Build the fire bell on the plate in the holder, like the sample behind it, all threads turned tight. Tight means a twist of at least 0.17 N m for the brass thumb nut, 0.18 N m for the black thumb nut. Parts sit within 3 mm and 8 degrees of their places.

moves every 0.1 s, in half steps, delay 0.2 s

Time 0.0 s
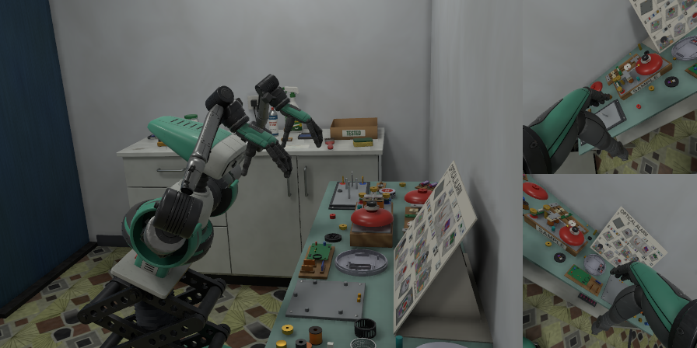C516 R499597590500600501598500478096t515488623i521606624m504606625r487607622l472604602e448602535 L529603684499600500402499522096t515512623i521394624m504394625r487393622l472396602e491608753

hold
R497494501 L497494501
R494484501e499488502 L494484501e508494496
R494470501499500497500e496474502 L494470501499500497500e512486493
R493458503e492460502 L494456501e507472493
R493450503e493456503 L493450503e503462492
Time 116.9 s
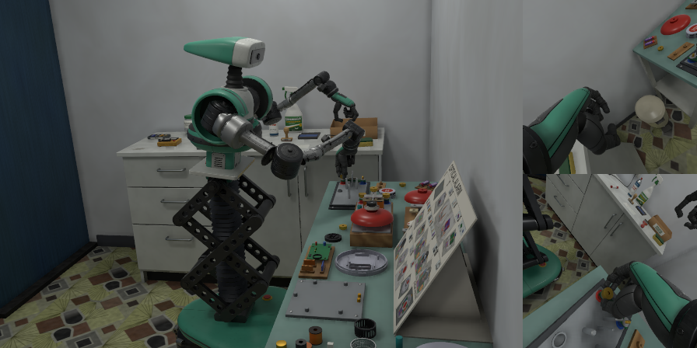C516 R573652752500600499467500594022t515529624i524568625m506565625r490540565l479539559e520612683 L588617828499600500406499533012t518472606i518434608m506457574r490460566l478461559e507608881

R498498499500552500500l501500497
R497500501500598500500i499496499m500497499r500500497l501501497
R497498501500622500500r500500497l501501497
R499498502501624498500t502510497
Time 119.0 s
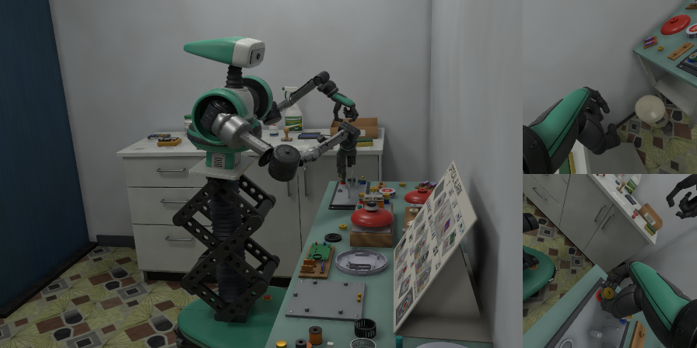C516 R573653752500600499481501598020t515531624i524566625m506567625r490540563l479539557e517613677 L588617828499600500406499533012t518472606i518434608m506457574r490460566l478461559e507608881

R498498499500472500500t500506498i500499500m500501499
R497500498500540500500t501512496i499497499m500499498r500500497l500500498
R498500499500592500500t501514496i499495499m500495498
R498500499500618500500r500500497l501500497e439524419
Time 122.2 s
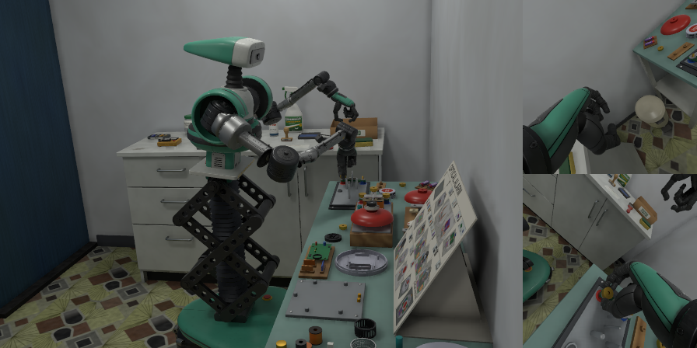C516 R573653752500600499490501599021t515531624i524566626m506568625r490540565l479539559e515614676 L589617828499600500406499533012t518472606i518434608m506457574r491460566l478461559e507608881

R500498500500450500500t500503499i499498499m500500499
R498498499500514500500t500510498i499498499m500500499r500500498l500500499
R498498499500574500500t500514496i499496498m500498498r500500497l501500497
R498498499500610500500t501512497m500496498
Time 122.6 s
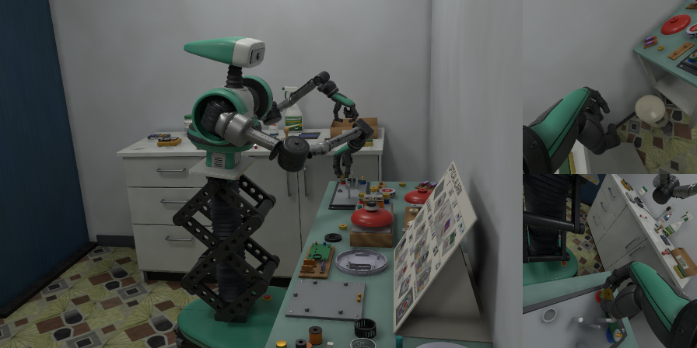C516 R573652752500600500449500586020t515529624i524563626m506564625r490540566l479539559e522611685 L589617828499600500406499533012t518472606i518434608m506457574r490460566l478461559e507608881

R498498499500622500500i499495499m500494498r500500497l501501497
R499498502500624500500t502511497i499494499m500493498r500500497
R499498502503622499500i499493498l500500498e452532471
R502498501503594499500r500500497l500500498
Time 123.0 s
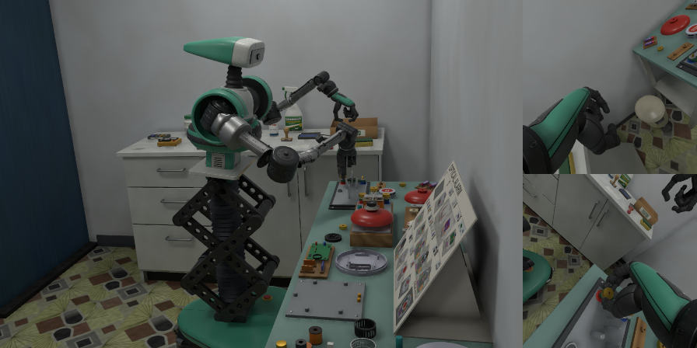C516 R573653752499600498532502595017t515532624i524564626m507565625r490540562l479540556e510617670 L588617828499600500406499533012t518472606i518434608m506457574r491460566l478461559e507608881

R503496499503550499500l500500498
hold
R501498498t502512496r500501497l500501498
hold
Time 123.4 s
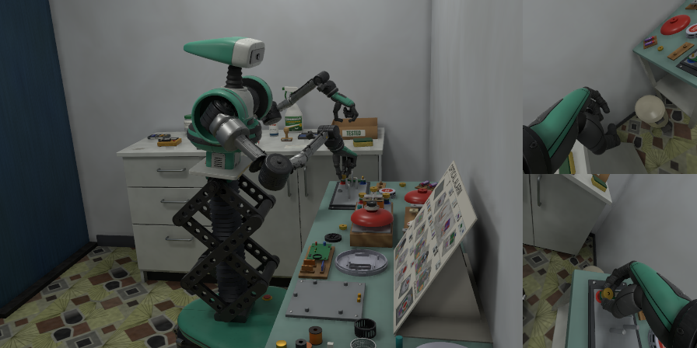C516 R573653752500600500569500573017t515532624i524563625m507565625r490540559l479540553e505621669 L588617828499600500406499533012t518472606i518434608m506457574r491460566l478461559e507608881

R501498498500502500500t501506499i500497500m500497499r500500499
R501498498500504500500t499500500i500499500m500499500r500499502l500499501
R501500498497478501500t500499500i500501500m500501500
R499500497497432501500t500499500i499502500m500502500
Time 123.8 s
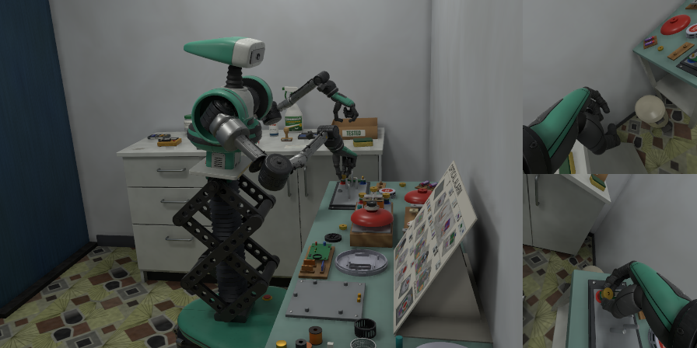C516 R573653752500600500570500572018t515531624i524563626m507565625r490540558l478541552e505621669 L588617828499600500406499533012t518472606i518434608m506457574r491460566l478461559e507608881

R499500497499396502500t500498500i500502500m500503500
R501500498502380501500t500497500i500502500m500503500
R500500500502376501500t500505500i500497499m500499500r500500507l501499507
R501498503502374501500t501506499i499495499m499496499r500500506l501499506
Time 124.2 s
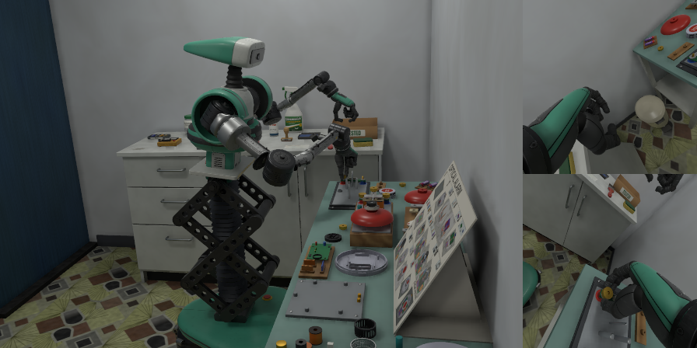C516 R573653751500600499516502599024t515529624i524567626m507568626r490540559l478540553e511616672 L588617828499600500406499533012t518472606i518434608m506457574r491460566l478461559e507608881

R501498503502396501500t501510497i499493498m499494498r500501503l501500503
R499498502500438500500t501512496i499492498m499493498r500500497l501501498
R497498501500498500500m500495498r500500497
R498498499500562500500t499511497r500500497l501500497
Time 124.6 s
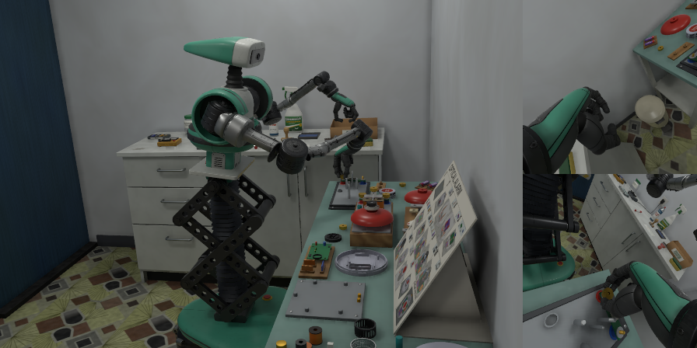C516 R573653752499600500451500587018t516532624i524564625m506565625r490540564l479539558e521612684 L589617828499600500406499533012t518472606i518434608m506457574r491460566l478461559e507608881

R498498499500606500500t499510497i499497499m501497499r500500497l500500498
R498498499500624500500l500500498
R499498502500624500500t501510497i499495499r500501497l500500498
R499498502501622498500t501510497m500494498l500501498
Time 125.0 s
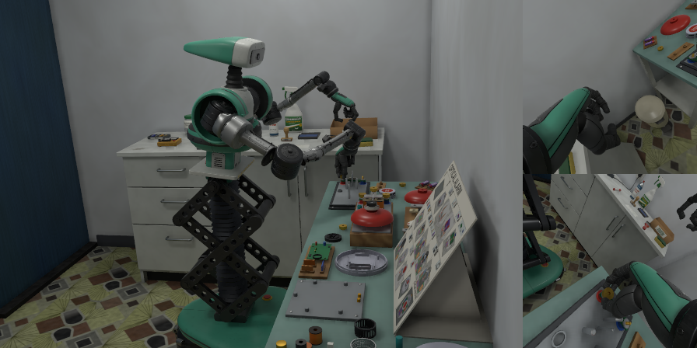C516 R573653752499600499507501600017t515533624i524564625m506566625r490540560l479540554e513616674 L588617828499600500406499533012t518472606i518434608m506457574r490460566l478461559e507608881

R500498500501602498500t500506498i499496499m500496499r500500499l500500499
R502498501503562499500t500501500i499500500m500499500r500499501l500500501
R503498499500508500500t500499500i500501500m500501500
R501498498497446501500t500499500i500502500m500502500
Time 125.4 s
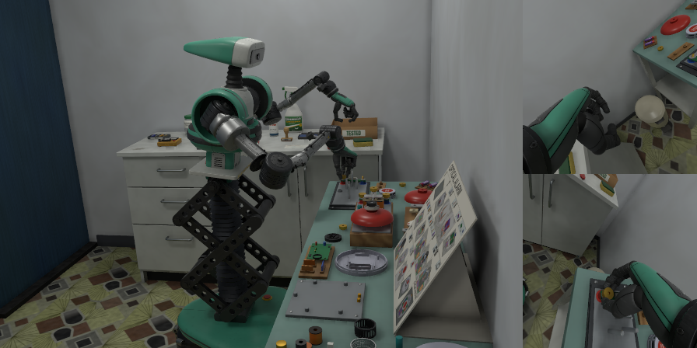C516 R572653752500600500566501575018t515532624i524563625m507566625r490540558l479540553e506619669 L588617828499600500406499533012t518472606i518434608m506457574r490460566l478461559e507608881

R501500498497402501500t500499500i500503500m500503500
R501500498502382501500t500497500i500503500m500503500
R502500501502376501500t500502501i499495500m500495500r499501507l500499506
R502498501502374501500t500504501
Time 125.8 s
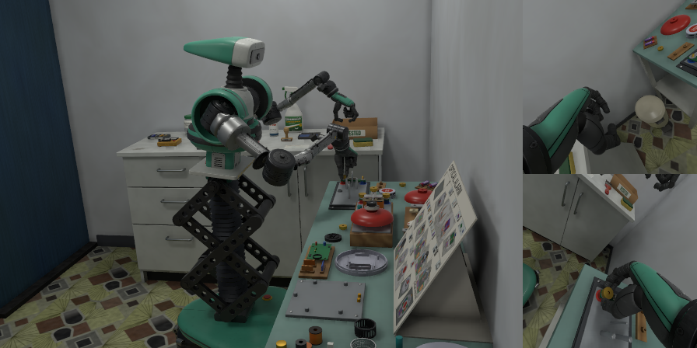C516 R573653752500600498520502598023t515530624i524567626m507569625r491540559l479540554e511616671 L588617828499600500406499533012t518472606i518434608m506457574r490460566l478461559e507608881

R501498503502388501500t500504500i499499500r500501505
R499498502502430501500i500498499m500499499
R498498499500486500500t500508497i499496498m500497498r500500498l501501498
R498498499498552499500t500513495i499493498m499495497r500500497
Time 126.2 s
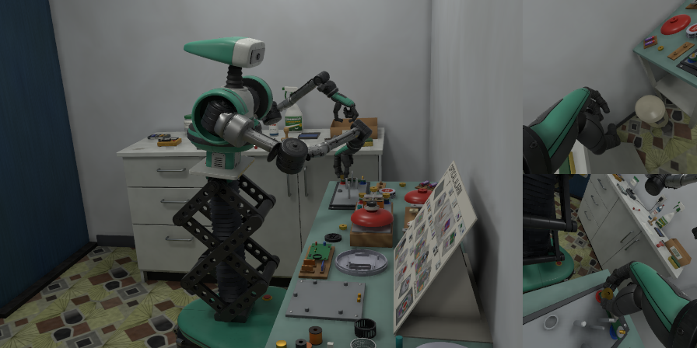C516 R573653752499600500452500588019t515531625i524564626m507565626r490540566l478539560e520612683 L589617828499600500406499533012t518472606i518434608m506457574r490460566l478461559e507608881

R498500499498600499500t500510497i499495499m500496499l501501497
R498498499500620500500t500508498i500496500r500500497l501500497
R498498499503624499500t500508498i500496499m500496499r500500497
R500500500501622498500t501510497i499495498m499494497r500500497l500500498
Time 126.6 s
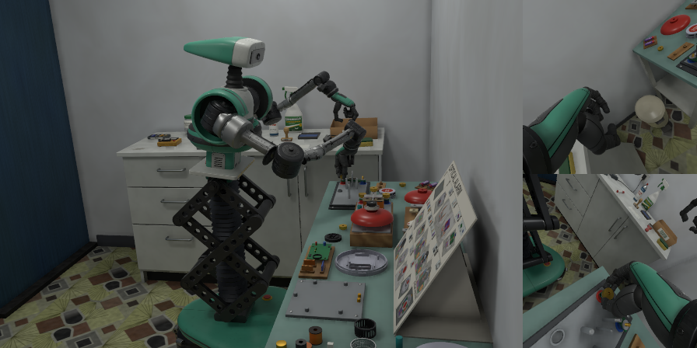C516 R573653752499600498502502600017t515532624i524563625m507566626r490540563l479540557e514615674 L588617828499600500406499533012t518472606i518434608m506457574r491460566l478461559e507608881

R500498500501610498500t501507498i499496499m499496498
R500498500503570499500t500502500i500499500m500499500r500500501l500500501
R501498498500520500500t500499500i500501501m501501501
R501500498499458502500t500499500i500502500m501502500
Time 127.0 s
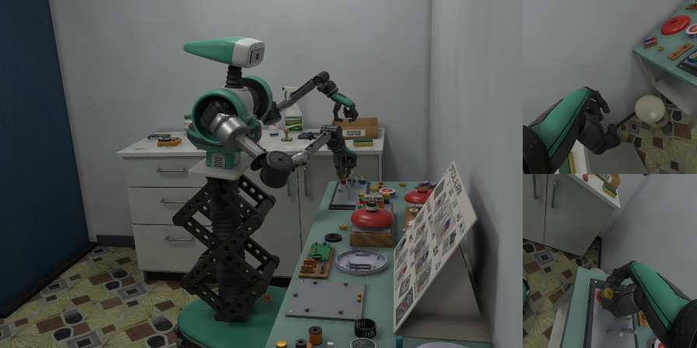C516 R572653752500600500568500574018t515532624i524563626m506566625r490540560l479540555e506619668 L588617828499600500406499533012t518472606i518434608m506457574r490460566l478461559e507608881

R501500498499410502500t500498500i500502500m500502500
R503500499500384500500t500497500i500502500m500503500
R503498499501376498500t500503500i499498500m499496500r500500504l500499504
R502498501502374501500t500505500i499497499m500494499
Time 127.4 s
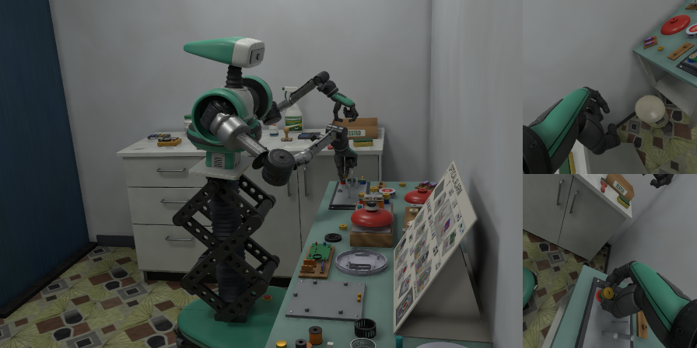C516 R573653752499600498525502597023t515530624i524567626m507569626r490540562l479540556e511616671 L588617828499600500406499533012t518472606i518434608m506457574r490460566l478461559e507608881

R499498502502382501500
R499498502502420501500t500502499i500496499m500498499
R499498502500472500500t500508497i500495499m500497498r500500499l500501498
R498500499500540500500t500514495i499494498m499496498r500500497l501500497
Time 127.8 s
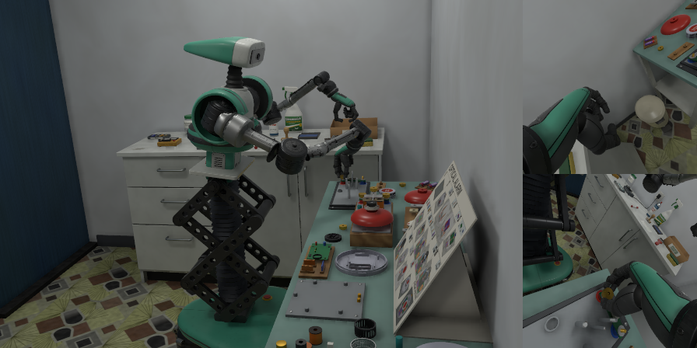C516 R573653752499600500451500587019t516531625i524564625m507565625r490540566l479539560e522611685 L589617828499600500406499533012t518472606i518434608m506457574r491460566l478461559e507608881

R498500499500592500500t499510497i499496499m500498499l501500497
R498498499500618500500r500500497l501501497e439524419
R500498500500624500500t501509498m500496499r500500497l501500497
R499498502501622498500t502510497i499495499m500495498l500500498e446528455
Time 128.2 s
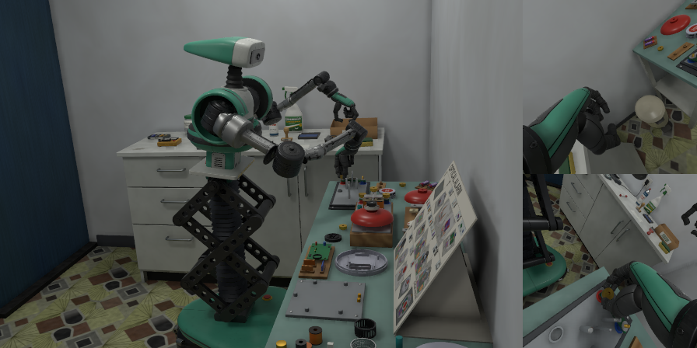C516 R573653752499600499487501599017t514532624i524563625m506566625r490540563l479539557e517613679 L588617828499600500406499533012t518472606i518434608m506457574r491460566l478461559e507608881

R499498502503616499500t502511497i499494499m499493498r500500497l500500498e456540483
R502498501503578499500i499494498l500500498
R503496499501534498500t502512496i499494498r500501497l500501498
Rt501511497i499495499m500495499l500501498
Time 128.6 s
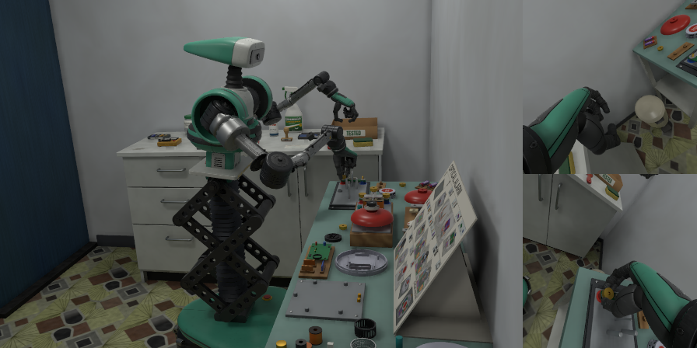C516 R572653752500600500563500577017t515533624i524563626m506566625r491540560l479540554e507619669 L588617828499600500406499533012t518472606i518434608m506457574r490460566l478461559e507608881

Rt501512496i499495499m500495498r499501498
R503498499499500502500t501510497m500496498
R501498498499502502500t500504499i500498499m500498499r500500501
R501500498499500502500t500499500i500500499m500501500l500500501
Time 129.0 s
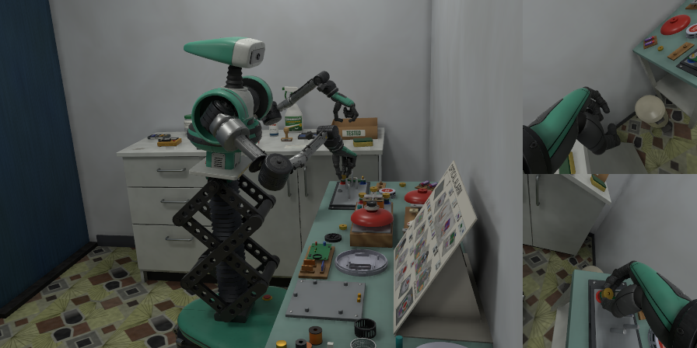C516 R572653752500600500569500573017t515532624i524563626m506565625r490541557l479541552e506621669 L588617828499600500406499533012t518472606i518434608m506457574r490460566l478461559e507608881

R502500497499462502500t500499500i500501500m500501500
R502500497497416501500t500498500i500502500m500502500
R502500497500386500500t500498500i500502500m500503500
R500500500502376501500t500502500i500498500m500498500r500499506l501499506
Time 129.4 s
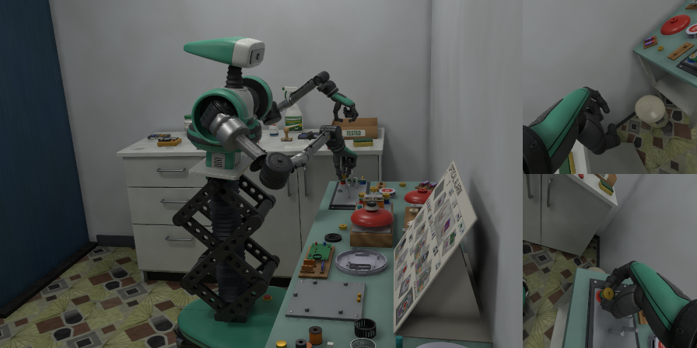C516 R573653752499600499548502588021t515530624i524566626m506567625r491541558l478541553e508618669 L588617828499600500406499533012t518472606i518434608m506457574r491460566l478461559e507608881

R500498500502374501500t500505500i500498500m500495500r500499508l501498507
R501498503502378501500t500503500m500499500l500499506
R499498502502412501500t500504499i499497499m500499499r499501502l500500502
Rt500509497i499495498m500497498r499501498l500501498
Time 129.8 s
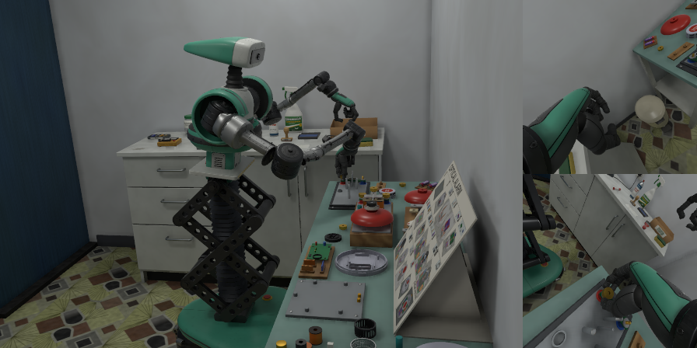C516 R573653752500600499475501597019t516531625i524565626m506566626r491540565l479539558e516614677 L589617828499600500406499533012t518472606i518434608m506457574r490460566l478461559e507608881

R498500499498526499500t500513496i499494498m500495498r500500497
R500500500498584499500r500500497l501500497
R499498502501616498500t499509497i499496499m500496499r500500497l501500498
R500498500501624498500r500500497l501500498
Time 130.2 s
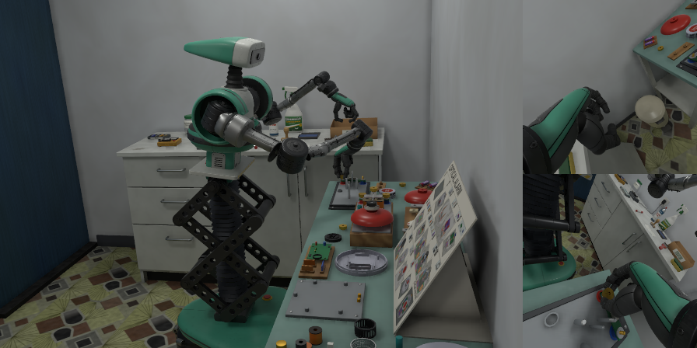C516 R573653752499600498472501596017t516532624i524564625m506565625r490540563l479540557e518614680 L589617828499600500406499533012t518472606i518434608m506457574r491460566l478461559e507608881

R500498500501622498500t501510497i499495499m500495498r500500497l500500498
R500498500502620501500t501509497
R502498501503588499500t500504499i500498499m500498499r500501500
R503498499501544498500t500499500i500501500m500501500r500500502l500500501
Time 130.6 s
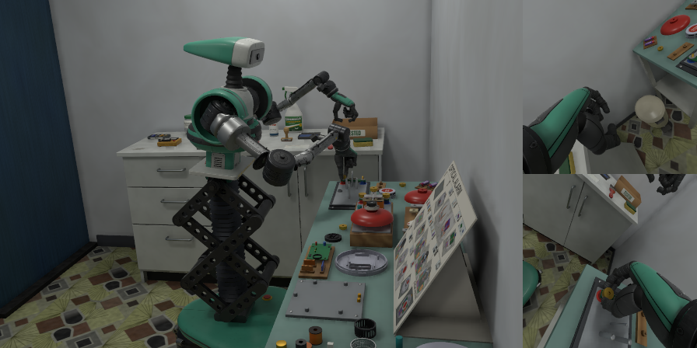C516 R572653752500600499545501589017t516533624i524564625m506566625r490540560l479540555e509618670 L588617828499600500406499533012t518472606i518434608m506457574r491460566l478461559e507608881

R501498498500482500500t500499500
R501500498499426502500t500499500i500502500m500502500r500500501
R501500498499390502500t500498500i500502500m500503500
R503500499500378500500t499500500m500501500r500500502l501500502
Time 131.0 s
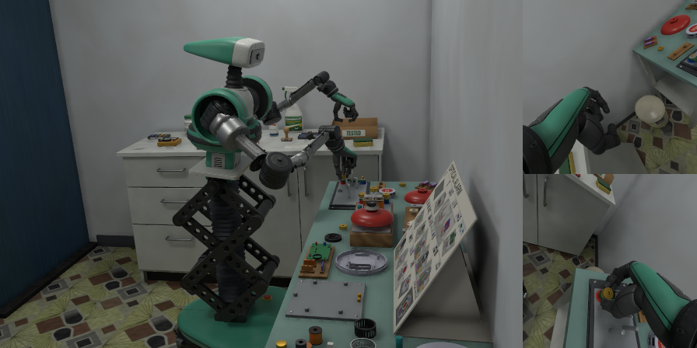C516 R572653752500600500559501581021t516531624i524565625m507567625r490540561l479540555e506619668 L588617828499600500406499533012t518472606i518434608m506457574r491460566l478461559e507608881

R502498501500374500500t499504500m500496500r500500505l500499504
R501498503502374501500m500493500
R498498503502404501500m500496500
R499498502502448501500t500503499i499498500m500500499
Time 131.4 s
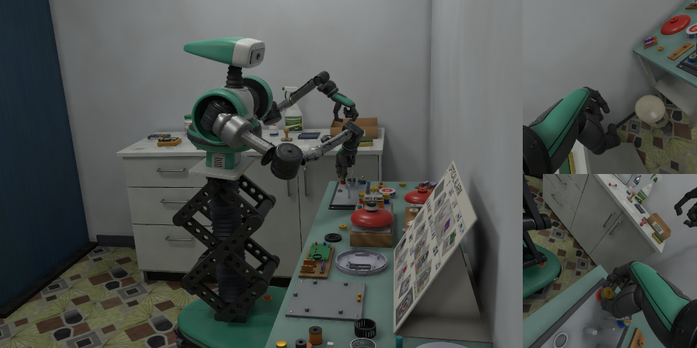C516 R573653752500600499479501598021t515531624i524567625m507567625r490540565l479539558e516614676 L588617828499600500406499533012t518472606i518434608m506457574r490460566l478461559e507608881

R498498499500512500500t501509497i499496499m500500499r500500498l501501499
R497500498500574500500t501513495i499494498m500497498r500500497l501501497
R496500499500612500500t501513496m500495499
R497498501500624500500m500494498r500500497l501500497e437520422
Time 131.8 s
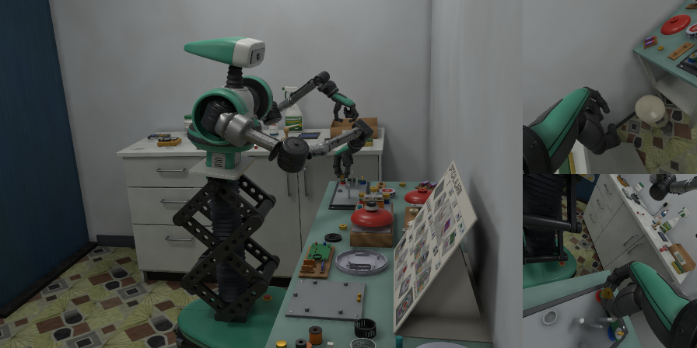C516 R573653752500600499468501595018t514532624i524565625m506566625r490540564l479539558e519613681 L589617828499600500406499533012t518472606i518434608m506457574r490460566l478461559e507608881

R496498502500624500500i499495499r500500497e443520441
R498498503501622498500t503511497m499494498l500500498e449536471
R499498502504596498500t501505499i500497500m500497499r500500499
R502496501504554498500t500501500i501500500m500500501r500500502l500500501
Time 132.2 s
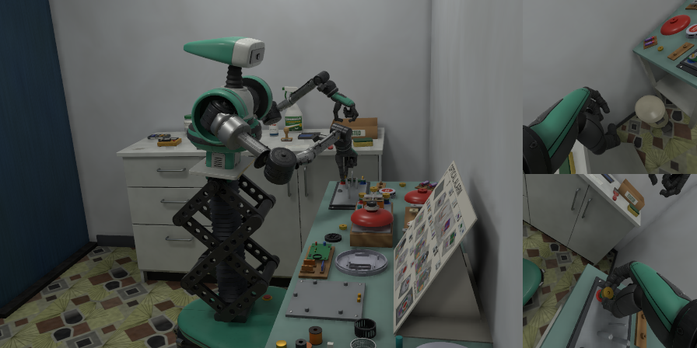C516 R573653752499600498551502586017t514533624i524565625m507565625r490540561l479539555e508618669 L588617828499600500406499533012t518472606i518434608m506457574r490460566l478461559e507608881

R500498500500496500500t500499500i500501500m500502500r500500502
R500500500497436501500i500502500m500502500
R500500500498396499500t500499500i499503500m500503500
R503498499500380500500t500498500
